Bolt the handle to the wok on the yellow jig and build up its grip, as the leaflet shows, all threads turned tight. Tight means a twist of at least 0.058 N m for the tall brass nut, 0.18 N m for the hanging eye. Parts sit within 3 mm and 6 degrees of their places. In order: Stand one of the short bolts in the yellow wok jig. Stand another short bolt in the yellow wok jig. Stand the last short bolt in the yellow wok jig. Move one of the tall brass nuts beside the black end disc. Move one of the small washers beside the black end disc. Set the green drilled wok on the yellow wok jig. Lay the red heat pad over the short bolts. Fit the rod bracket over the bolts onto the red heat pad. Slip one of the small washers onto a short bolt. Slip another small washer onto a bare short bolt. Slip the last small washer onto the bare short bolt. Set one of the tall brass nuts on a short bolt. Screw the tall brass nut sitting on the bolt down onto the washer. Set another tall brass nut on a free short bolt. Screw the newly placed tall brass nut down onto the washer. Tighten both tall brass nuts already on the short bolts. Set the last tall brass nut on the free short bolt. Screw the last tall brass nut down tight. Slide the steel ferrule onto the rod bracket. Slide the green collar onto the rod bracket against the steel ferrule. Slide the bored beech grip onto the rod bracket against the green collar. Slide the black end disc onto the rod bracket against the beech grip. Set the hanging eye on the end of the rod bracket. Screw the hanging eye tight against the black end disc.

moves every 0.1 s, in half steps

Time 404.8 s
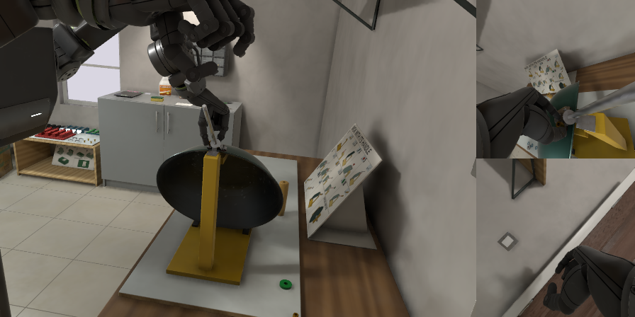C519 R497510343563577491576436489010t514523590i514556592m505536562r491534555l482533550e401533311 L488558440499600500418499443007t511476605i513448606m506464561r491466555l482467549e443477489

L497496502502456499500
hold
hold
hold
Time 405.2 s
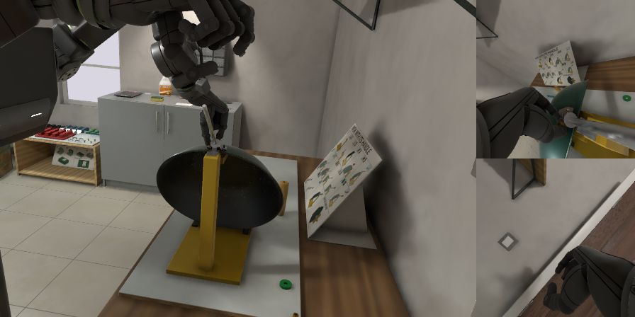C519 R497510343563577491576436489010t514523590i514556592m505536562r491534555l482533550e401533311 L488558440500600500430500429005t513474605i513448606m506464562r491466556l482467550e443477483

hold
hold
hold
Lt500494500i501506500
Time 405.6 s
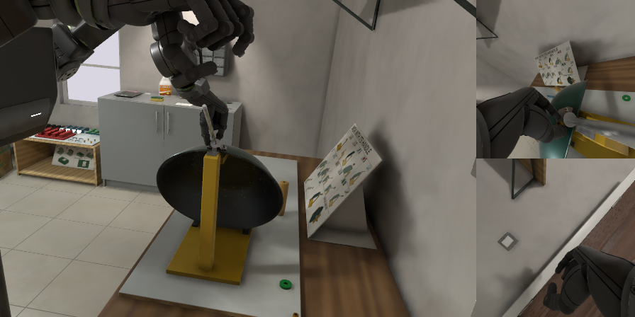C519 R497510342563577491576436489010t514523590i514556592m505536562r491534555l482533550e401533311 L488558440500600501430500429005t513473605i513448606m506464562r491466556l482467550e443477483

L498500504
Lt500494500i501507500
Lt500497499i500504499
Lt501493497i501507497m500500499r500500499
